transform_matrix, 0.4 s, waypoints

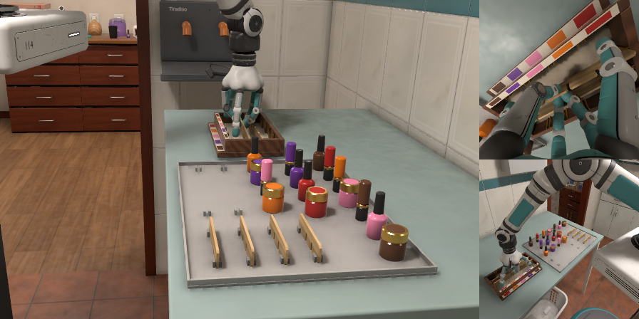R 475 433 51, 0 1 -100, 97 23 0, 2, tips 0 -8 146, 89 -29 145, 6 7 147, -6 7 147, -89 -29 145. Base. Camera 569 -847 394, -7 94 -33, 100 9 3
matrix: -0.226 0.974 0.000 0.475 0.974 0.226 0.010 0.433 0.010 0.002 -1.000 0.051; gripper: 0.002; thumb: 0.000 -0.008 0.146; index: 0.089 -0.029 0.145; middle: 0.006 0.007 0.147; ring: -0.006 0.007 0.147; little: -0.089 -0.029 0.145
base: 0.000 0.000 0.000

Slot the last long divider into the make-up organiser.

matrix: -0.226 0.974 0.000 0.475 0.974 0.226 0.010 0.434 0.010 0.002 -1.000 0.044; gripper: 0.000; thumb: 0.000 -0.001 0.142; index: 0.090 -0.029 0.145; middle: 0.001 -0.001 0.142; ring: 0.000 0.000 0.141; little: -0.090 -0.029 0.145
